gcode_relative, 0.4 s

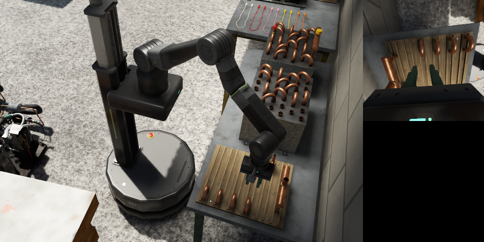R 620 -363 141, 0 1 -100, -100 3 0, 30. Base. Camera 601 -1128 1254, -23 64 -73, 94 33 0

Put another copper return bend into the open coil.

G91 G1 X1.6 Y-24.9 Z-40.3 A-0.2 B0.1 C0.6 S29.7
